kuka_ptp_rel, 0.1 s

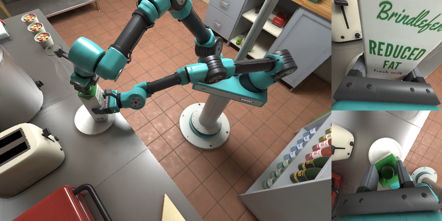R joints 18 25 77 -46 69 86, 590 -653 254, 0 -42 -91, -100 0 0, 43. L joints -56 91 35 -44 -13 31, 589 -641 112, 37 -92 -16, -93 -37 0, 68. Camera 918 -245 808, -49 -10 -86, -29 96 5

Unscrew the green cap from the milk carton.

R: PTP_REL {A1 0.01, A2 0.96, A3 -1.69, A4 0.48, A5 2.64, A6 4.14}
R: GRIP(3.0)
L: PTP_REL {A1 0.01, A2 0.02, A3 -0.03, A4 -0.07, A5 0.00, A6 0.07}
L: GRIP(61.4)
